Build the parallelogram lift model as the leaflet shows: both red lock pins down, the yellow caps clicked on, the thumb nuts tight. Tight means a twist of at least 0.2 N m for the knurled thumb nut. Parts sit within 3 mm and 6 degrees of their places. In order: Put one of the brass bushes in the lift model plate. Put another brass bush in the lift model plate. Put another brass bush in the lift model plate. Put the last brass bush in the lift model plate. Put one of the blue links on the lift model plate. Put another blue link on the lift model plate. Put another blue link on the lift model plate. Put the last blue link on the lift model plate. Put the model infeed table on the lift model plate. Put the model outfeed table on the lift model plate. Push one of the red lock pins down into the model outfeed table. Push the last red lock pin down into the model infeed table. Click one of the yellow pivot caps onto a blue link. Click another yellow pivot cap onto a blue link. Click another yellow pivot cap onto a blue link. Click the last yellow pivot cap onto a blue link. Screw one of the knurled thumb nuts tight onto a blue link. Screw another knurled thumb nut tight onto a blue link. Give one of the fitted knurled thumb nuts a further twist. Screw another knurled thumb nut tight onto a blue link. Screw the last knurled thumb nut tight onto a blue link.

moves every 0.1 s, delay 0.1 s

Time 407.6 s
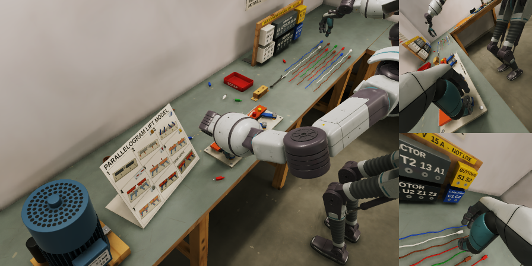C542 R710735761501600500483500599038t521528654i534587654m509587654e803661662 L536760503501600500432500427031t522468654i533417654m509416654e573662405

Lt500494500i500504500m500505500
Lt500496500m500505500
Lt500502500i500504500m500505500
Li500504500m500504500
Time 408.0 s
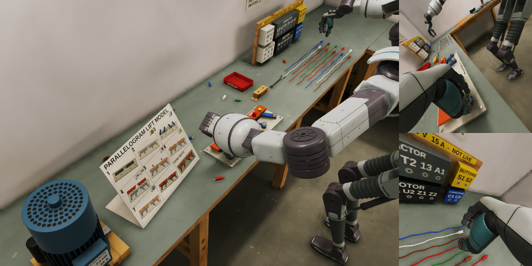C542 R710735761501600500483500599038t521528654i534587654m509587654e803661662 L535761503501600500432500427023t522464653i533420654m509421654e573662406

hold
Lt501488497i500503499m500504498
Lt502474493i499509497m499510495
Lt504463486i498515494m499515492
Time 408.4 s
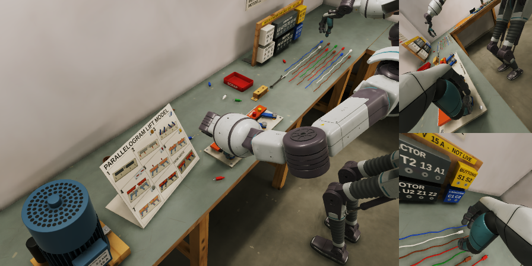C542 R710735761501600500483500599038t521528654i534587654m509587654e803661662 L536761504501600500432500427021t522465653i533424654m509425654e573662406

Lt504461484i497517493m499517491
Lt504463485m499517492
Lt504465486i497516494
Lt503467487i497515495m498515493
Lt503470488i498513495m499514493
Lt503473491i498511496m499512495
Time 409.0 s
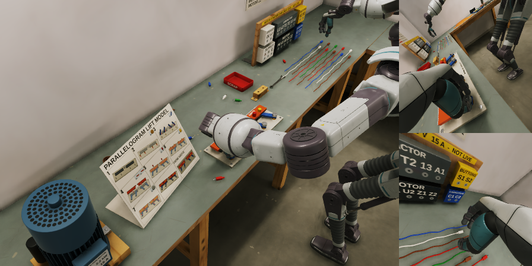C542 R710735761501600500483500599038t521528654i534587654m509587654e803661662 L535761503500600500432500427016t522462652i533425654m508425654e573662405

L501500501500507500500t503475492e493496507
L501500501500517501500t502476492i498510496m500511495
L500501501500529501500t502477492
L501501501499537500500i498510497m500509496
